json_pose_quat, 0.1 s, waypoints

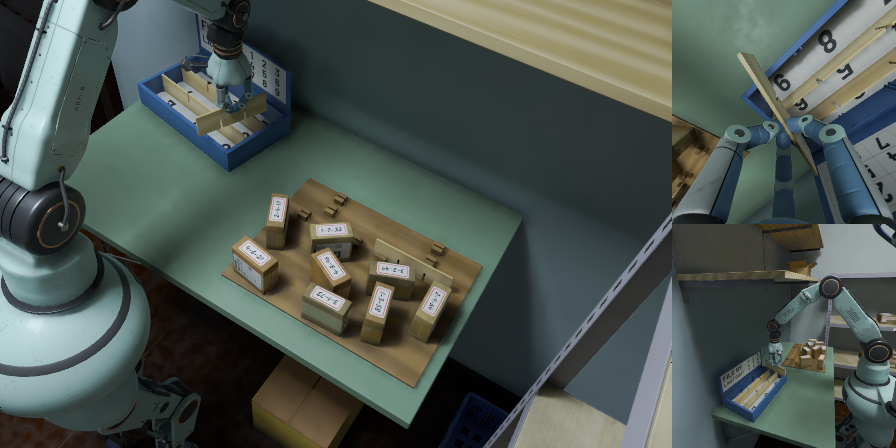R 512 32 144, 1 2 -100, 99 13 1, 0, tips 0 -6 145, 9 6 146, -6 3 145. Base. Camera -302 -671 1047, 57 28 -78, 53 -85 8
{"arm": {"position": [0.512, 0.032, 0.144], "rotation": [0.005, -0.658, -0.753, -0.012], "gripper": 0.000, "thumb": [0.000, -0.006, 0.145], "index": [0.009, 0.006, 0.146], "middle": [-0.006, 0.003, 0.145]}, "base": [0.000, 0.000, 0.000]}

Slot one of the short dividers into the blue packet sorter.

{"arm": {"position": [0.540, 0.065, 0.144], "rotation": [0.008, -0.604, -0.797, -0.015], "gripper": 0.007, "thumb": [0.000, 0.008, 0.137], "index": [-0.011, -0.006, 0.133], "middle": [0.012, -0.007, 0.132]}, "base": [0.000, 0.001, 0.000]}
